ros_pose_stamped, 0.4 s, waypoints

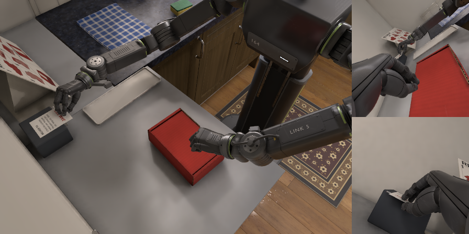R 741 -361 77, 75 34 -57, 62 -3 79, 5, tips 13 31 105, 21 45 106, 5 51 105, -8 34 56, -18 33 50. L 541 48 122, 9 -33 -94, -26 90 -34, 0, tips 13 -36 104, 20 -42 105, 5 -41 105, -9 -34 51, -18 -34 46. Base. Camera 886 275 841, -42 -39 -82, -70 71 2
right_pose: {position: {x: 0.7410, y: -0.3608, z: 0.0773}, orientation: {x: 0.582, y: 0.670, z: 0.419, w: 0.193}}
right_gripper: {position: 0.0047}
right_thumb: {thumb_x: 0.0125, thumb_y: 0.0307, thumb_z: 0.1046}
right_index: {index_x: 0.0209, index_y: 0.0449, index_z: 0.1063}
right_middle: {middle_x: 0.0054, middle_y: 0.0510, middle_z: 0.1053}
right_ring: {ring_x: -0.0084, ring_y: 0.0336, ring_z: 0.0555}
right_little: {little_x: -0.0178, little_y: 0.0327, little_z: 0.0504}
left_pose: {position: {x: 0.5407, y: 0.0475, z: 0.1223}, orientation: {x: -0.136, y: 0.976, z: -0.171, w: 0.021}}
left_gripper: {position: 0.0000}
left_thumb: {thumb_x: 0.0128, thumb_y: -0.0357, thumb_z: 0.1036}
left_index: {index_x: 0.0204, index_y: -0.0419, index_z: 0.1053}
left_middle: {middle_x: 0.0049, middle_y: -0.0412, middle_z: 0.1051}
left_ring: {ring_x: -0.0087, ring_y: -0.0343, ring_z: 0.0511}
left_little: {little_x: -0.0181, little_y: -0.0340, little_z: 0.0462}
base: {forward: 0.0000, left: 0.0000, turn_left: 0.000}

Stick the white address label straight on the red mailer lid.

right_pose: {position: {x: 0.7403, y: -0.3602, z: 0.0802}, orientation: {x: 0.582, y: 0.670, z: 0.419, w: 0.193}}
right_gripper: {position: 0.0000}
right_thumb: {thumb_x: 0.0142, thumb_y: 0.0455, thumb_z: 0.0992}
right_index: {index_x: 0.0180, index_y: 0.0384, index_z: 0.1022}
right_middle: {middle_x: 0.0046, middle_y: 0.0409, middle_z: 0.1015}
right_ring: {ring_x: -0.0083, ring_y: 0.0336, ring_z: 0.0520}
right_little: {little_x: -0.0169, little_y: 0.0327, little_z: 0.0478}
left_pose: {position: {x: 0.5406, y: 0.0478, z: 0.1223}, orientation: {x: -0.136, y: 0.976, z: -0.171, w: 0.021}}
left_thumb: {thumb_x: 0.0120, thumb_y: -0.0382, thumb_z: 0.1032}
left_index: {index_x: 0.0194, index_y: -0.0389, index_z: 0.1043}
left_middle: {middle_x: 0.0049, middle_y: -0.0406, middle_z: 0.1048}
left_ring: {ring_x: -0.0089, ring_y: -0.0344, ring_z: 0.0512}
left_little: {little_x: -0.0178, little_y: -0.0340, little_z: 0.0462}
